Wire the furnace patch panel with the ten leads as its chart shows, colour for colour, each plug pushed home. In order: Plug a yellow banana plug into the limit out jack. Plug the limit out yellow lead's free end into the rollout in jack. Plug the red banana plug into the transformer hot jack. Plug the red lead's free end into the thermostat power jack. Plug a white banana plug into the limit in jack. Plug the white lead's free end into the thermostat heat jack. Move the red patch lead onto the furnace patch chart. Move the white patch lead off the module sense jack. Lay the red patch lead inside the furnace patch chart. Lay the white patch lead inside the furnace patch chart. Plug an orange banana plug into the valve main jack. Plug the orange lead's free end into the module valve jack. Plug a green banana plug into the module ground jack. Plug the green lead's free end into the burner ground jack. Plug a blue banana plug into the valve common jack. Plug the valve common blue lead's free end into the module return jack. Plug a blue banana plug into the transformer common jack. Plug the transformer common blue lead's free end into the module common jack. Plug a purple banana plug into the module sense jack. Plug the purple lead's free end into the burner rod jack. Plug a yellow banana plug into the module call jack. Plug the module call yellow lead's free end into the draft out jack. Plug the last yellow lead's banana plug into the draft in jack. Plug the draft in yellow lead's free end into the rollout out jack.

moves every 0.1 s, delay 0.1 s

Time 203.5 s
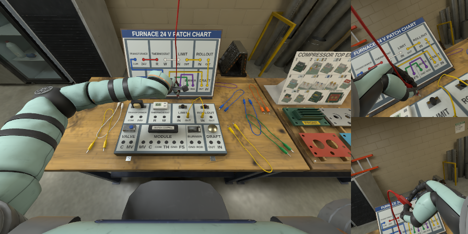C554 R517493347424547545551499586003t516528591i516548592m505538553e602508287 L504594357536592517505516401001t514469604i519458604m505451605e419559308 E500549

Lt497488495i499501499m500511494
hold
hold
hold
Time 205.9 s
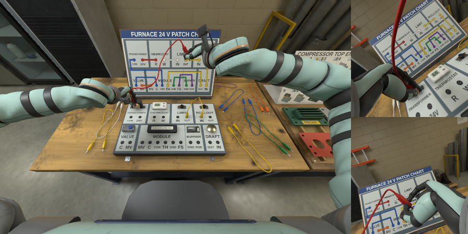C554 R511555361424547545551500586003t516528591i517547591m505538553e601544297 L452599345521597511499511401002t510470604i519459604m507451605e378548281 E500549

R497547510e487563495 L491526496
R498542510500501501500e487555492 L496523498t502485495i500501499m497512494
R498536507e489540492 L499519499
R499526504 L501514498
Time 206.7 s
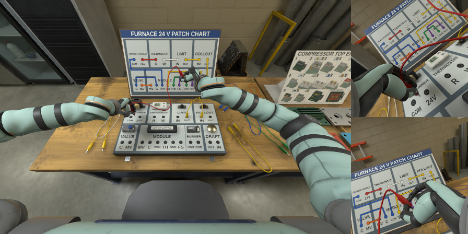C554 R509581367424547545551500586003t516527591i517547591m505538553e594576294 L448613343521597511499511401001t513469604i519459603m505451605e376555277 E500549

hold
Lt498491497
hold
hold
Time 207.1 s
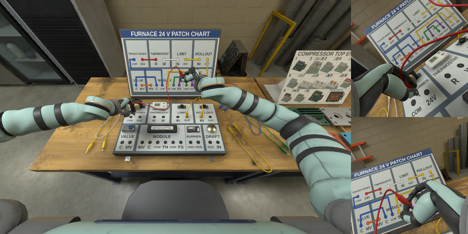C554 R509581367424547545552500586003t516527591i517547591m505538553e594576294 L448613343521597511499511401002t513469604i519459604m505451605e376555277 E500549

hold
hold
L507501499501500502500
L513503499502500504500
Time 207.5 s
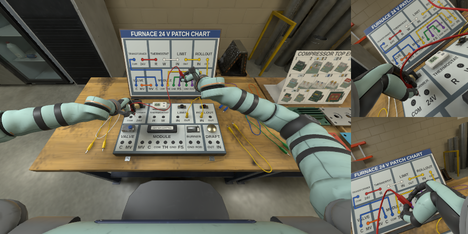C554 R509581367424547545551500586003t516527591i517547591m505538553e595576294 L448613344520597511499512401002t513469604i519458604m505451605e376555277 E500549

L515503499503500504500
L514503500503500503500
L507505501502500502500
L500506503
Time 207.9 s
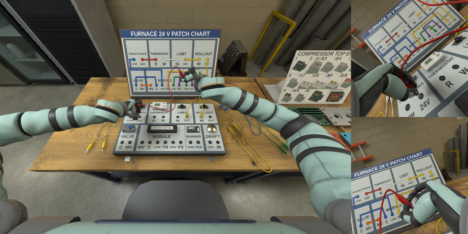C554 R509581367424547545552500586003t516527591i517547591m505538553e594576294 L454615344515598515498515401002t513469604i519458604m505451605e380560281 E500549

L498506504
L499505504
L499504503
L500503501
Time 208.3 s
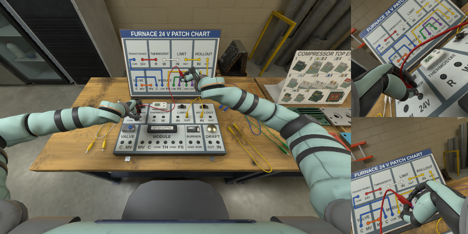C554 R509581367424547545552500586003t516527591i517547591m505538553e595576294 L453619346515598515498516401002t513469604i519458604m505451605e381562282 E500549

L500503499
L500504498t497492497
hold
L500501499t497491497
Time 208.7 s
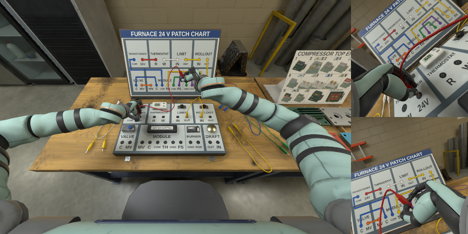C554 R509581367424547545551500586003t516527591i517547591m505538553e594576294 L453621346515598515498516401002t513469604i519458604m505451605e381564282 E500549

Lt497489496i500501499m500511494
Lt497488495i499502499
Ri500493496 Lt497487495m499512494
L501503499m498511495
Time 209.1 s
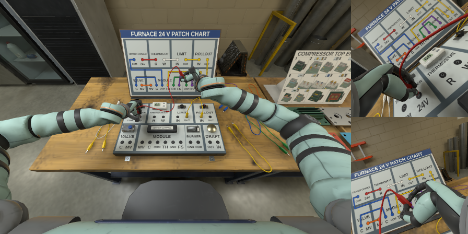C554 R509581367424547545552500586003t516527591i516547591m505538553e594576294 L453621346515598515498516401002t512470604i519459603m507451605e381564282 E500549

R500498499 L501506499t498487495
L500508499i500501500m499512494
L500507499
L500510498
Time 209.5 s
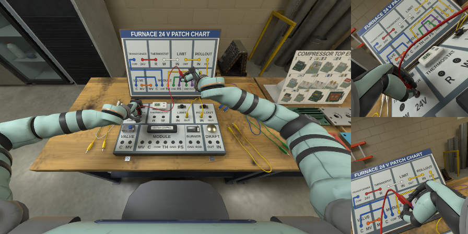C554 R509581368424547545552500586003t516527591i515547591m505538553e594576294 L453623347515598516498516401001t512469603i519459604m504451605e382565282 E500549

L500511498
L500510499
hold
hold
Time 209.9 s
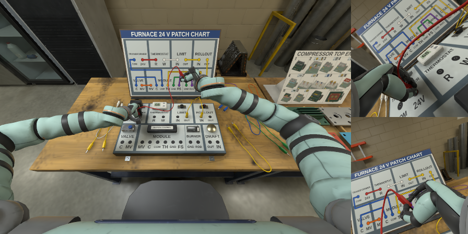C554 R509581368424547545551500586003t516527591i515547591m505538553e594576294 L453625347515598516498516401001t512468603i519459604m504451604e382567282 E500549

L500505499
L500503499
L500502499t499492497m500509496
L500501499t499497499i500501500m500503499
Lt500501500i500499500m500499500e501498502
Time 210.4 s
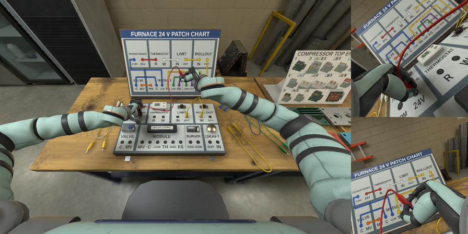C554 R509581368424547545551500586003t516527591i515547591m505538553e594576294 L453624347515598516498516401001t512468603i519459604m504451604e382567282 E500549

Lt500501500i500498500m500499500
Lt500502500i500497500m500498500
Rt500508497 Lt500502500i500497500m500498500
Lt500506500i501491501m500494500
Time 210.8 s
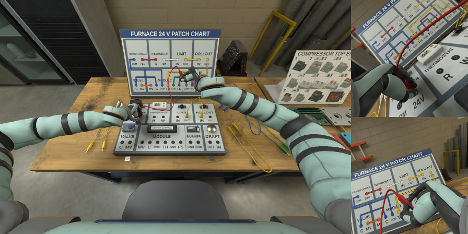C554 R509581367424547545551500586003t516527591i515547591m505538553e594576294 L453625346515598515498516401004t512470603i519458604m504449605e382566282 E500549

Lt500512501i502482501m500489501
Lt500512501i500479501m501489501
Li500486500m501493500
Lt501505500i499494500
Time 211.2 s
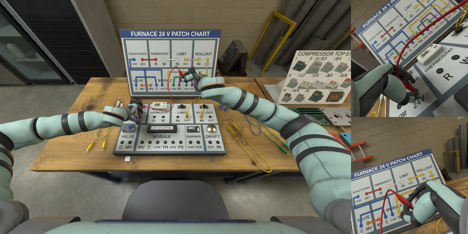C554 R509581367424547545551500586003t516528591i515547591m505538553e594576294 L453625346515598515498516401027t512480604i520442605m504439605e382566282 E500549

hold
hold
hold
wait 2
L500495498
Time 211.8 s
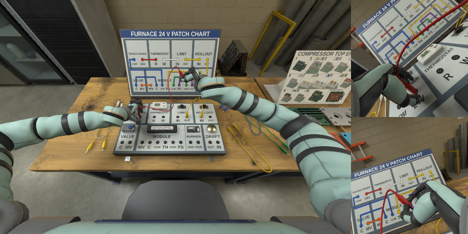C554 R509581367424547545551500586003t516528591i515547591m505538553e594576294 L453625346515598515498516401036t513485604i520436605m505436605e382566282 E500549

L500489498
L500480498
L500472498499500499500t500504500i500497500m500497500
L503464500498500498500
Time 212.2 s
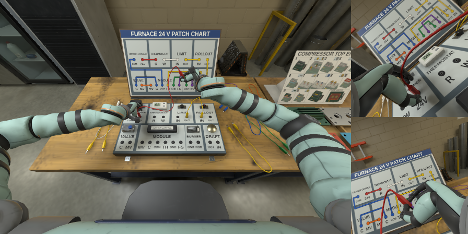C554 R509581367424547545551500586003t516528591i515547591m505538553e594576294 L453620346515598515498516401036t513485604i520436605m505436605e381563281 E500549

L507458503498501497500t500503500
L510456506496502496500
L514454508495503495500e505472511
Rt499508496 L517453510495503494500
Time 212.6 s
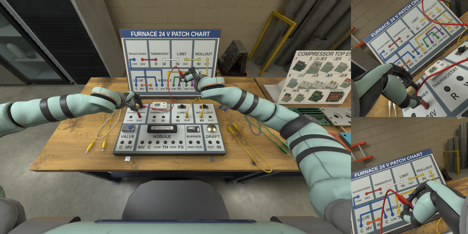C554 R509581367424547545552500586003t516528591i515547591m505538553e594576294 L455603347520597511497512401042t513488604i520433605m505433605e381553283 E500549

L518453511494502493500
L519453511494503492500
L520454512494503492500
L523458513494503492500
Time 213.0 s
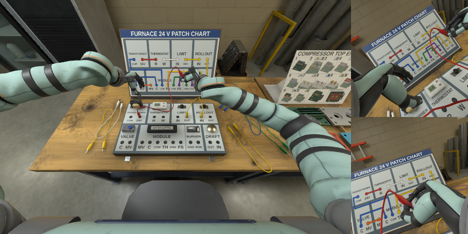C554 R509581367424547545552500586003t515528591i515548592m505538553e594576294 L463583352530595501494503400042t513488604i520433605m505433605e385543289 E500549

L526465515493503492500
L531477519493503491500
L536487522493504490500
L540494524493504490500
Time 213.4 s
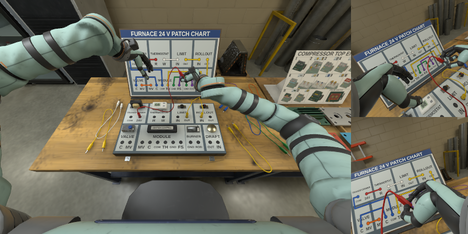C554 R509581367424547546552500586003t515528591i515548591m505538553e594576294 L476568359541590489489493401042t513488604i520433605m505433605e395538297 E500549

L542500525493503490500
L539502523493503491500
L533502519495503492500
L523501513497501494500
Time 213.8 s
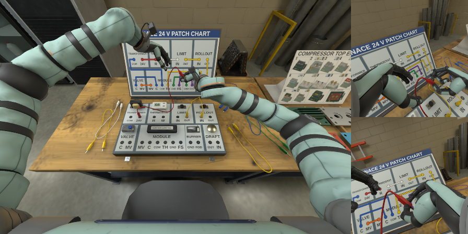C554 R509581367424547545552500586003t515528591i515548591m505538553e594576293 L494567369552581475480482404042t513488604i520433605m505433605e412542307 E500549

L513501508498500497500
L505500503
hold
hold
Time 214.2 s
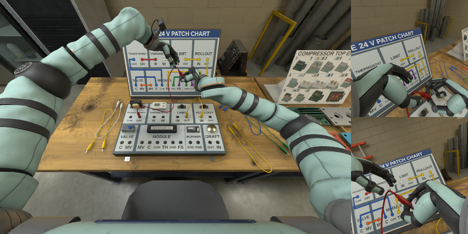C554 R509581367424547545552500586003t515528591i515548591m505538553e594576293 L501567373556577470478479405042t513488604i520433605m505433605e421544310 E500549

hold
hold
L503504494502498499500t500499500i500501500m500501500
L507509490503496499500t500495500i500502500m500502500
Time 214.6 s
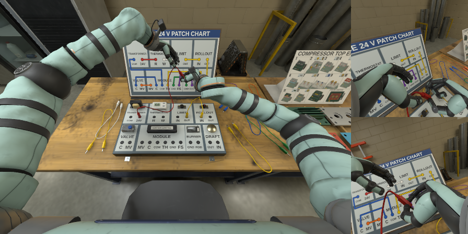C554 R509581367424547545552500586003t515528591i515547591m505538553e594576293 L501568373557577471478480404042t513488604i520433605m505433605e421544310 E500549

L510513488503495499500t500497500
L512515487503496499500t500495500i500505500m500505500
L509511490502498500500
L506507493i500504500m500504500
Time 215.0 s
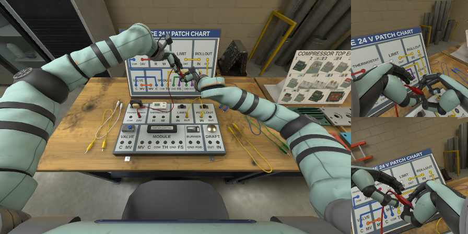C554 R509581367424547545551500586003t515528591i515548591m505538553e594576293 L506574369559578478484485402035t513484604i520436605m505437605e418547309 E500549

Lt500497500i500501500m500501500
Lt501490498i500504499m500504499
Lt500497500i500504500m500503500
Rt501508496i501494497 Lt500497500m500504500
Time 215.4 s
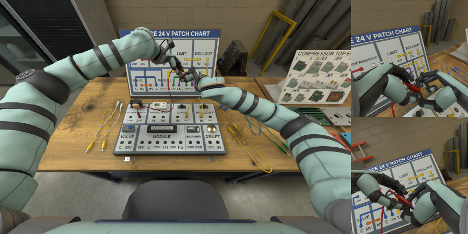C554 R509581367424547545551500586003t515528591i515548591m505538553e594576293 L507576368559578479485485402025t513478604i520440605m505441605e418548309 E500549

Lt499499501i500502501m500504501
Li500503501m500504501
Lt500497500i500504500m500504500
Lt500496500i500506500m500505500
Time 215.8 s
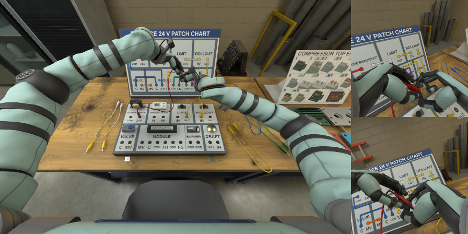C554 R509581367424547545551500586003t515528591i515548592m505538553e594576293 L507576368559578479484485402019t513476604i520444606m505445606e418547309 E500549

Li500506500m500506500
Lt500497500i500505500
Lt500496500i500506499m500500499
Li500506500
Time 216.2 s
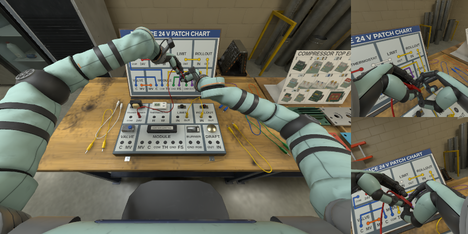C554 R509581367424547545551500586003t515528591i515548592m505538553e594576293 L507576368559578479485485402010t513472604i520450606m505449606e418547309 E500549

Lt500496500i500505500
Lt500496500i500499500
Lt500498499i500503498m500502499
Lt501493498i499505498m500505499
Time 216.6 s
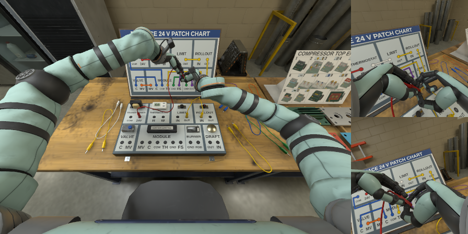C554 R509581367424547545552500586003t515528591i515548592m505538553e594576293 L507576368559578479484485402007t513469605i520453606m505448605e418547309 E500549

Lt501490496i499508498m500506498
Li498506498
Li498506498m500506498
Lt501490497
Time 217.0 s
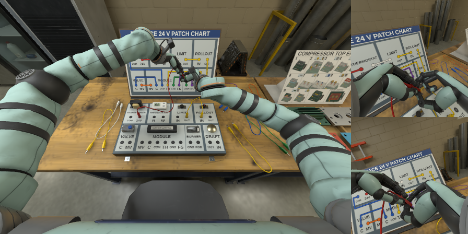C554 R509581367424547545551500586003t515528591i515548592m505538553e594576293 L507576368559578479484485402004t513468604i520455605m505449605e418548309 E500549

Li499506498
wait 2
Rt500506497i501495497
Rt500502499i500498499
Rt500499500i500501500
Rt500498500
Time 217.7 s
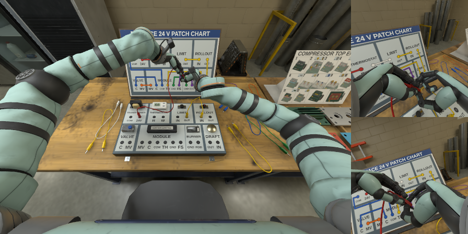C554 R509581367424547545551500586003t515528591i515548592m505538553e594576293 L507576368559578479484485402004t513468604i520455605m505449605e418547309 E500549

Rt500498500i500502500
Rt500497500i500503500
Rt500494500i499507500m500499501
Rt499492500i498510500m500499505
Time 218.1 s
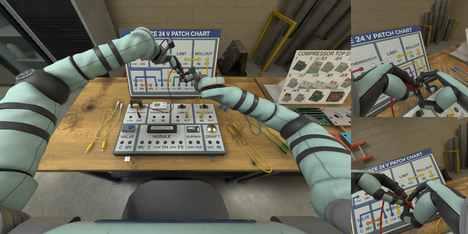C554 R509581367424547545552500586006t514526591i515550592m505538553e594576293 L507576368559578479484485402003t513469604i520455605m505449605e418548309 E500549

Rt500495500m500498506
Rm500499506
Rm500500505
hold
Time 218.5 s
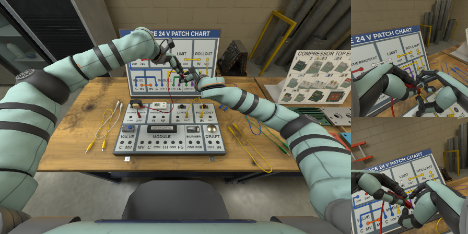C554 R509581367424547545552500586016t514519591i514560592m505536558e594576293 L507576368559578479484485402003t513469604i520455605m505449605e418547309 E500549

Rm500500502
R504496497m500500501
R509493494m500500501
R515490489500499499500
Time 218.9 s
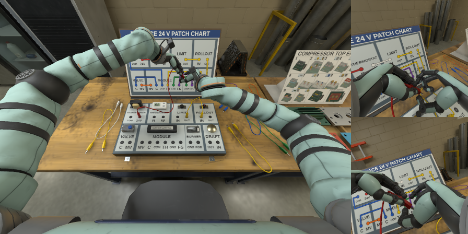C554 R510580367424547545551500586017t514519591i514560592m505537562e595576293 L507576368559578479484485402003t513469604i520455605m505449605e418548309 E500549

R521489486499498498500t499498499i500502499 L500499498
R524491485498496496500t499495500i500504499e525481489 L498500498501499501500
R523493484497495493500e526476489 L494502497502499503500
R520497485496493491500 L488506494504499507500
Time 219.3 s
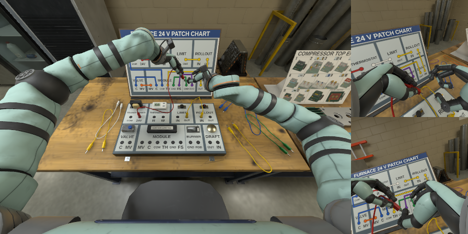C554 R518577361424550542549500587019t514517590i514562591m505537562e604571289 L507576367559578479485485402003t513469604i520455605m505449605e417548309 E500549

R517502486496491489500t500499500 L483510492505498511500
R515505487496490488500 L480512491506497513500
R515506487495490487500 L478514490507497514500
R515506487496491486500 L477514490508497515500t501489496m500506497
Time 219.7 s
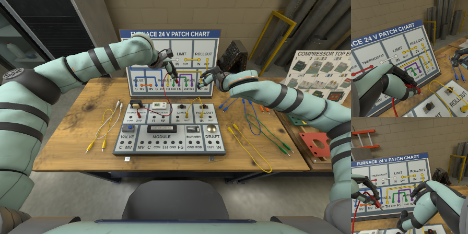C554 R527579355429564530537498593023t514514591i514564591m505537562e613561284 L499581365547587488490491401003t513469604i520455605m505449605e413546308 E500549

R514506487498492486500 L477514490508497516500
R514506487500492486500 L477515490507497516500t502487495m499507497
R515507486501493486500 L477515489507497515500t502486494i498506497
R515507486502493485500 L477515488507497514500t502485494i498507497m499508496
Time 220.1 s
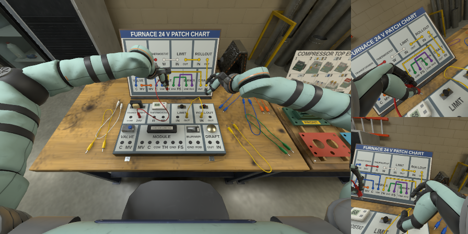C554 R534583349441579519524495597023t514514591i514564591m505537562e618554280 L488589362526597501496502400003t513468604i520455605m505450605e408544306 E500549

R514507485503493485500 L477515485506498514500m500509496
R512506486504494487500 L478513480505498511500t500487495
R511505489503495489500 L478512475504498509500e488499493
R507503492502497492500 L481513471502499506500e487500492
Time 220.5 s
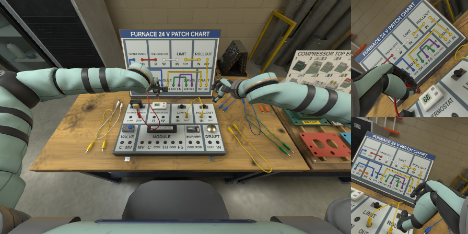C554 R541587343458589518512486598023t514514591i514564591m505537562e621550275 L478596356507599512498512401000t515466603i520457605m505450605e403545303 E500549

R504501495501498495500 L483514471501499503500
R501500497 L487518476
L492521483t499487495i499504499
L496522491t498492497i500502500m500507497
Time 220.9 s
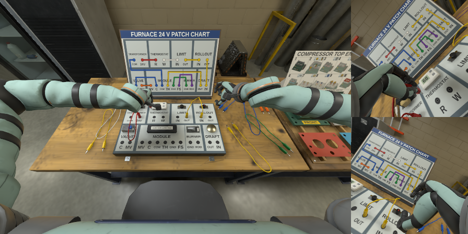C554 R543588341464592518508484598023t514514591i514564591m505537562e623549274 L470603345501599515499515401000t515466603i519457604m505450605e397547300 E500549

L499521496
L500515498
L500508499t497492497
hold
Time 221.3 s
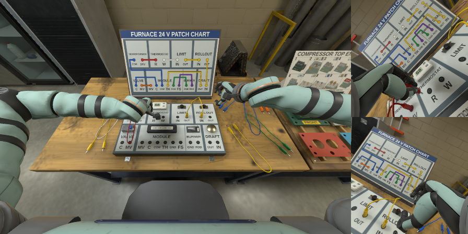C554 R543588341464592518508484598023t514514591i514564591m505537562e622549274 L469612343501599515499515401001t515467604i520457605m505450605e397553299 E500549

hold
hold
hold
L509502500500500502500
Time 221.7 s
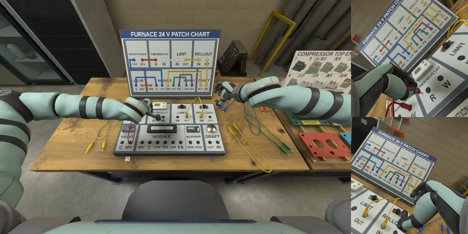C554 R543588341464592518508484598023t514514591i514564591m505537562e623549274 L469613343501599515499515401001t514467604i520458605m505449605e397554299 E500549

L517506501500500504500
L511507503500500503500
L501507504
L496506504i499501499e502500501
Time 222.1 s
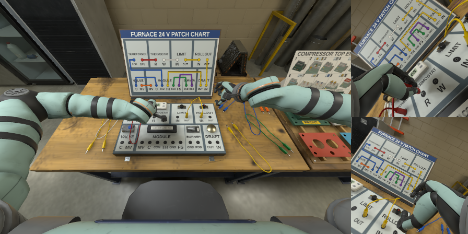C554 R543588341464592518508484598023t514514591i514564591m505537562e622549274 L473616344497599514498514401001t514467604i520458605m505449605e402556302 E500549

L496505503e499500500
L497504502
L498504502t497492497
L499504500
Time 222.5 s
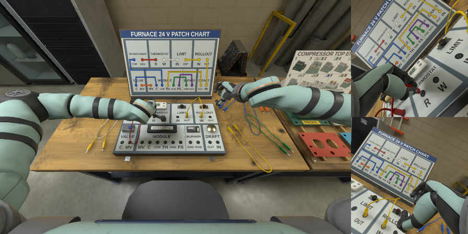C554 R543588341464592518508484598023t514514591i514564591m505537562e623549274 L472619346497599514498514401001t514467604i520457605m505449605e403557302 E500549

L500504498
L500503498t497491497m500509496
Lt498490496i500502500
Lt498488495i499503499m500510495
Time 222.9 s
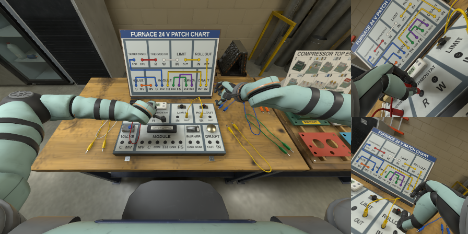C554 R543588341464592518508484598023t514514591i514564591m505537562e622549274 L472620346497599515498515401001t513467604i520458605m505449605e403558302 E500549

Lt498487495
L499502499t498488495m500511495
L499504499
L499506499
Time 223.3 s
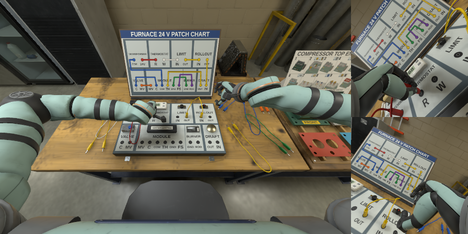C554 R543588341464592518508484598023t514514591i514564591m505537562e622549274 L472621346497599515498515401000t513466603i519458605m505449605e403558302 E500549

R500498499 L499507499
L499509498
L499512499
L498513499m500510495
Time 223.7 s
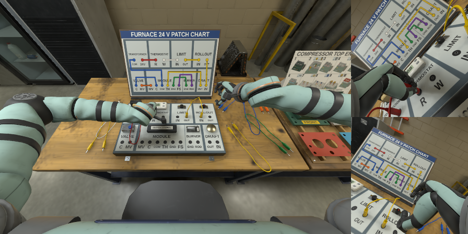C554 R543588341464592518508484598023t514514591i514564591m505537562e622549274 L472623346497599515498515401000t513466603i519458605m505449605e403560303 E500549

Lt498489496i499506498m500510496
L498506499
hold
Lm499511496
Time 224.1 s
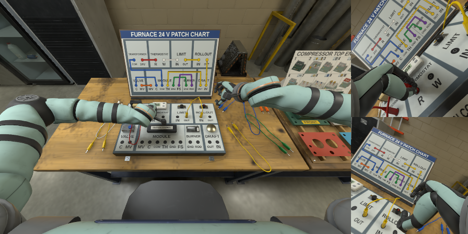C554 R543588341464592518508484598023t514514591i514564591m505537562e622549274 L472625346497599515498515401000t513466603i520460604m505449605e403561302 E500549

L499503499
L499501499t499491497i499502499m500509497
L498501499t500497499i500501500m501503499
L498501499t501500500i500499500m501499500
